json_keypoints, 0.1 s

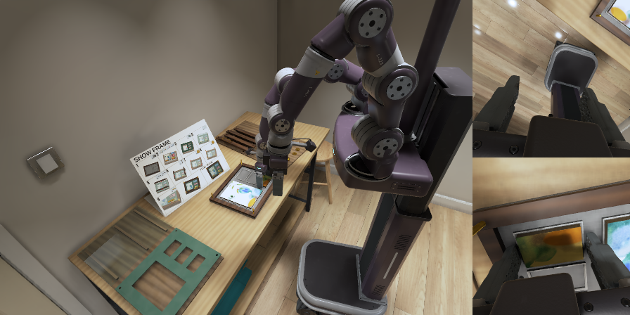R 435 -51 28, 0 0 -100, 24 97 0, 85. L 316 268 320, 2 0 -100, 11 -99 0, 78. Base. Camera 225 854 870, 28 -75 -60, -95 -29 -9
{"right": {"points": [434.4, -51.1, 148.4, 422.3, -101.9, 28.3, 447.1, 0.1, 28.5]}, "left": {"points": [314.2, 267.3, 439.9, 321.6, 218.9, 319.9, 310.5, 316.1, 320.0]}, "base": [0.0, 0.0, 0.000]}

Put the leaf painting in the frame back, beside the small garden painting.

{"right": {"points": [433.5, -51.0, 150.9, 421.6, -101.9, 30.8, 446.3, 0.1, 31.0]}, "left": {"points": [313.9, 267.2, 440.0, 321.3, 218.9, 320.0, 310.2, 316.2, 320.1]}, "base": [0.1, -0.1, 0.000]}
